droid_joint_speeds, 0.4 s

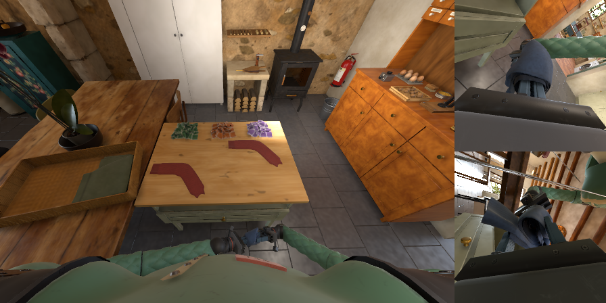R joints 3 31 -54 60 147 -95 94, 325 -160 594, -25 90 36, -46 -43 77, 55. L joints 8 30 -79 94 -146 -2 -165, 319 -136 612, 25 -90 -36, -73 -42 54, 4. Torso joints 853. Base. Head 0 50. Camera 133 -2 1608, 64 0 -77, 0 -100 0

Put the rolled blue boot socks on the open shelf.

[0.00, 0.00, 0.00, 0.00, -0.01, 0.00, 0.01, 0.66, 0.00, 0.00, 0.00, 0.00, 0.00, 0.00, 0.00, 1.00, 0.000, 0.000, 0.000, 0.000, 0.00, 0.00]
